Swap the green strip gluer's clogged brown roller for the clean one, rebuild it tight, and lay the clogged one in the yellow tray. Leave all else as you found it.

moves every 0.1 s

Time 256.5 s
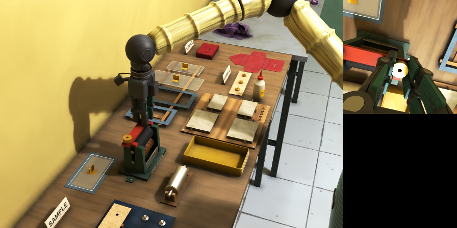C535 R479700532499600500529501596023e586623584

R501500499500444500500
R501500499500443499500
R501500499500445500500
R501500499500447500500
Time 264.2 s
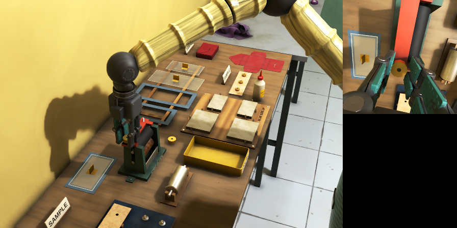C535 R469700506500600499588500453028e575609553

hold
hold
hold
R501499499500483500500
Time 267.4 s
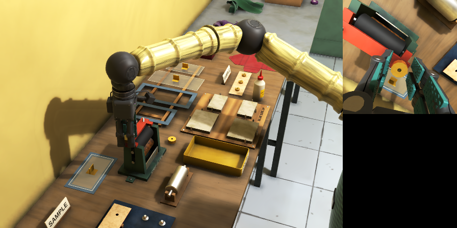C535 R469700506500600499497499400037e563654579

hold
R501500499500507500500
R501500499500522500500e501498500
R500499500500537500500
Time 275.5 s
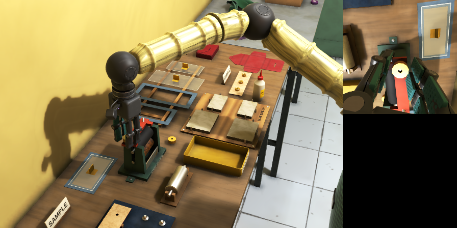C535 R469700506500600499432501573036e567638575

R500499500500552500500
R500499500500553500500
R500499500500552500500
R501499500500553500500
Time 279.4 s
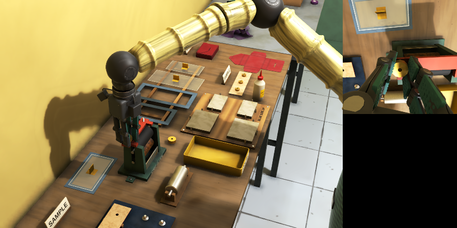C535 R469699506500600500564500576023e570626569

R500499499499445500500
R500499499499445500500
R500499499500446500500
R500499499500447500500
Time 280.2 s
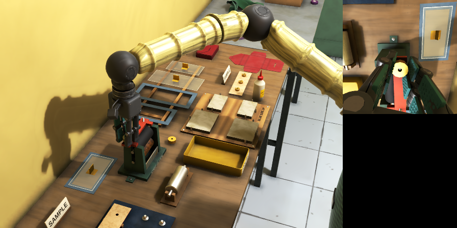C535 R469699507500600500416500554023e567641576

R500499498499447500500
R500499498499448500500
R500499498500448500500
R500499498500447501500
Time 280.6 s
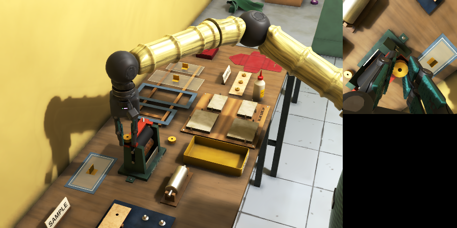C535 R469699507500600500402500479023e565646578

R500499498499447500500
R501499498499447500500
R501499498500447501500
R501499498500449500500
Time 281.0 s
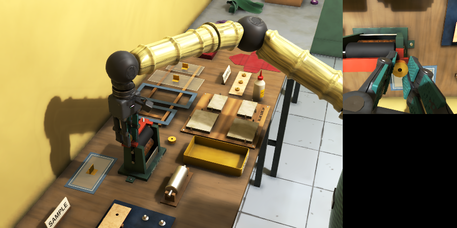C535 R469699507500600500446500416023e564651579

R501499498499453500500
R501499498499463500513e497512502
R501499498500480500500
hold
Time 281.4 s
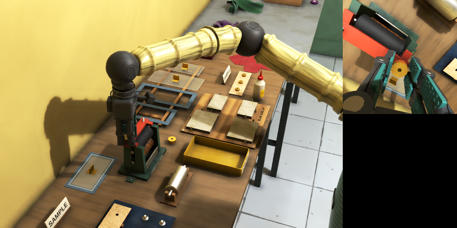C535 R469699506500600499495499400029e563655580

hold
R500500500499507500500
R500500501499523500500
R500500500500537500500
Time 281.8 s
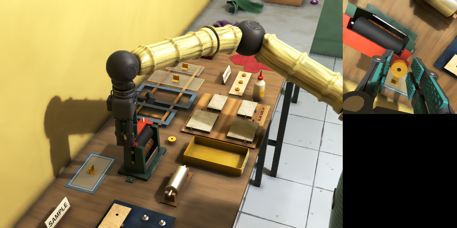C535 R469699506500600499488499401036e563654580

R500500499500546500500
R500500499500551499500
R500499500500553499500
R500499500500553500500
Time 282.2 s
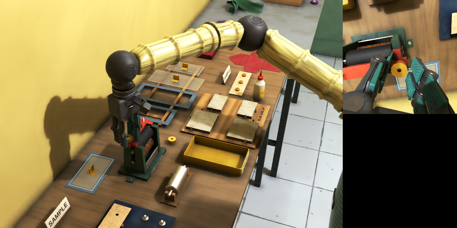C535 R469699506500600499421500439036e564649578

R500500500500552500500
R500500500500553500500
R500500500500553500500
R501499499500553500500
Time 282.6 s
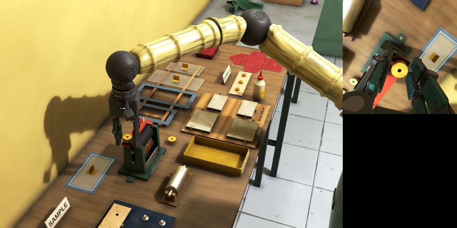C535 R469699506500600499401500514036e566644577

R501499499500552500500e503490497
R500499500500552500500
R499500500500552500500
R500499500500553500500
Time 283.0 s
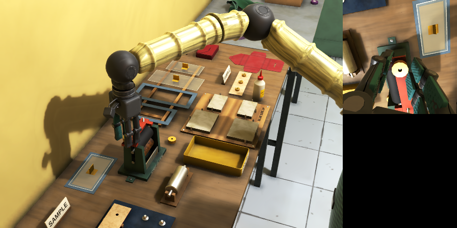C535 R469699506500600499440501580036e567638575

R500499500500553500500
R501499500499553500500
R500500500500553500500
R500500500500554500500
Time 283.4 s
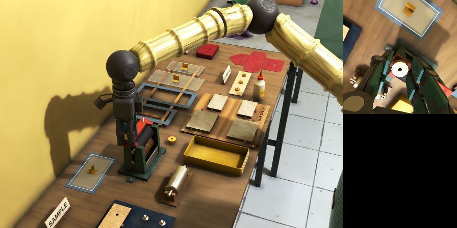C535 R469699506500600499514501599036e569631572

R500499499500555500500
R500499500500556500500
R500499500500555500500
R500499499500555500500
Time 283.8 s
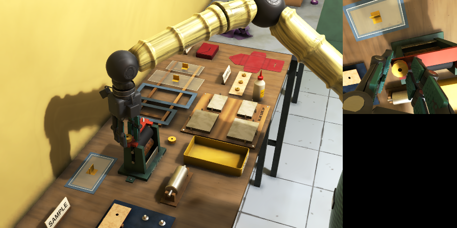C535 R469699506500600499582501557036e571623566

R500499500500555500500
R500499500500555500500
R500500500500552500500
R500500500500546500500
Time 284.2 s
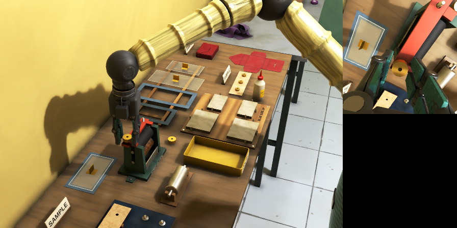C535 R469699506500600499599500489036e574615559

R500499500500531500500
R501499500500514500500
hold
R500500500500500500477
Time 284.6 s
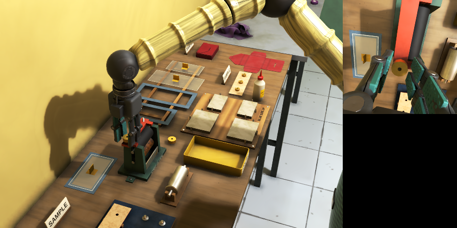C535 R469699506500600499588500452036e575612556

hold
hold
hold
hold
hold
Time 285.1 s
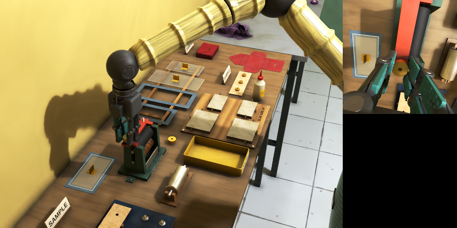C535 R469699506500600499588500453025e574612556

R500500500500482500500
R500500500500464500500
R500500500500453500500
R500500499500448500500
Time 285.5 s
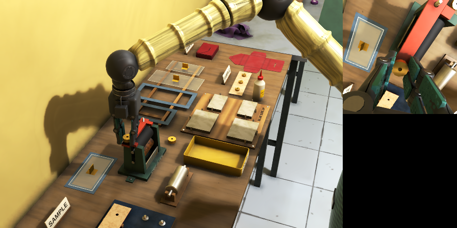C535 R469699506500600499600500495025e573616561

R500500499500445500500
R500500499500444500500
R500500499500444500500
R500500499500444500500
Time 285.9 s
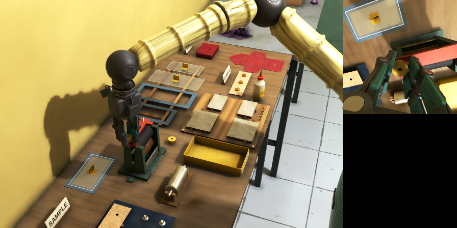C535 R469699506500600499579500562025e571625568

R500500499500445500500
R500500499500445500500
R500500499500445500500
R500500499499447500500
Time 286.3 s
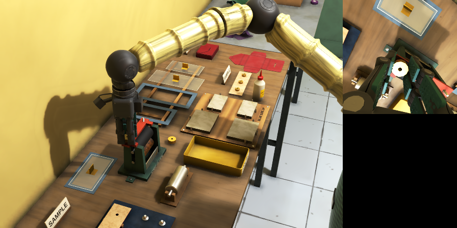C535 R469699506500600500508500600025e569633572

R500500499500448500500
R500500499500448501500
R500500499499447500500
R500501499500447500500
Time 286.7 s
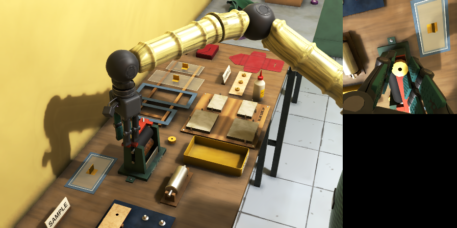C535 R469699507500600499428500569025e567640576

R500501499500447500500
R500501498499447500500
R500500498499448500500
R500500498500448500500
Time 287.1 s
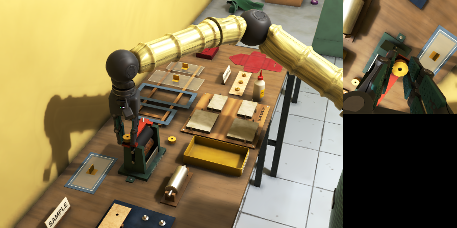C535 R469699507500600499400500508025e565645578

R500500498500447500500
R500499499500447500500
R500499499500447500500
R501499499500448500500
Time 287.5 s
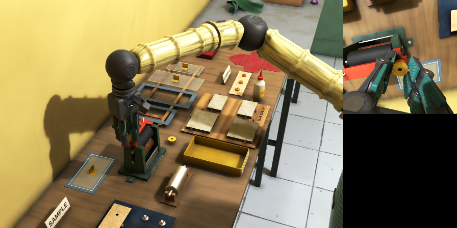C535 R469698507500600500431500427025e564650579

R501499499500449500500
R500499499499454500500
R500499499500464500500
R501499499500481500500
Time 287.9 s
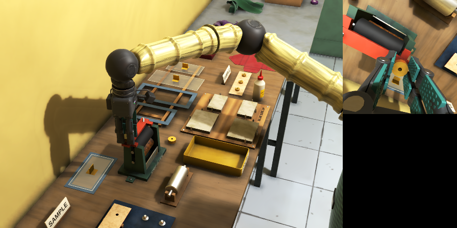C535 R469698507500600499492499400025e563654579

hold
hold
R500500499500500500500
hold
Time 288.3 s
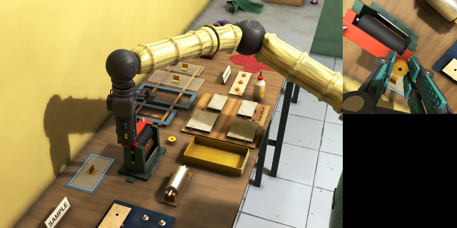C535 R469698507500600500497500400025e563654580

hold
hold
R501490498500502500500
R503482495500506500500e500494497
R508483485500513500500
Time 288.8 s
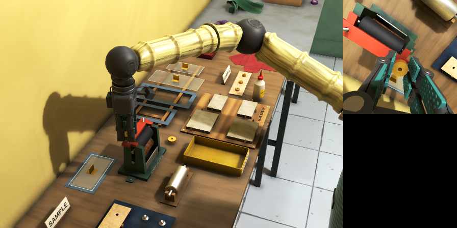C535 R469694506500600499493499400025e563653579

R513492475500520500500
R517503467500527500500
R520510463500533500500
R519519466499535500500
